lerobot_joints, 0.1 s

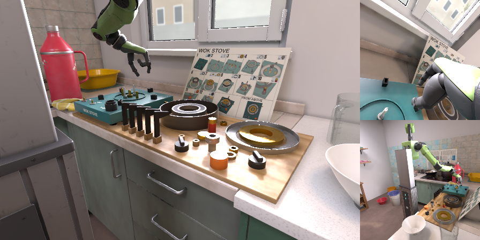R joints -8 44 82 -94 114, 292 -592 975, -6 -19 -98, -41 -89 20, 20, tips 15 22 125, 15 71 126, 7 44 74, -10 40 66. Torso joints 935. Base. Camera -479 -45 1097, 66 -66 -35, -71 -70 -2
{"j1.pos": -8.0, "j2.pos": 44.4, "j3.pos": 82.0, "j4.pos": -93.6, "j5.pos": 113.6, "grip.pos": 21, "thumb_x.pos": 14.7, "thumb_y.pos": 22.5, "thumb_z.pos": 124.8, "index_x.pos": 15.2, "index_y.pos": 70.8, "index_z.pos": 125.7, "middle_x.pos": 6.5, "middle_y.pos": 43.9, "middle_z.pos": 73.9, "ring_x.pos": -9.7, "ring_y.pos": 40.3, "ring_z.pos": 65.8, "t1.pos": 934.7, "forward.pos": 0.0, "left.pos": 0.0, "turn_left.pos": 0.0}

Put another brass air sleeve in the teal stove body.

{"j1.pos": -18.8, "j2.pos": 46.7, "j3.pos": 84.4, "j4.pos": -85.0, "j5.pos": 115.9, "grip.pos": 21, "thumb_x.pos": 14.9, "thumb_y.pos": 23.3, "thumb_z.pos": 124.8, "index_x.pos": 15.1, "index_y.pos": 70.9, "index_z.pos": 125.6, "middle_x.pos": 6.5, "middle_y.pos": 43.9, "middle_z.pos": 73.7, "ring_x.pos": -9.7, "ring_y.pos": 40.3, "ring_z.pos": 65.9, "t1.pos": 934.8, "forward.pos": 0.0, "left.pos": 0.0, "turn_left.pos": 0.0}
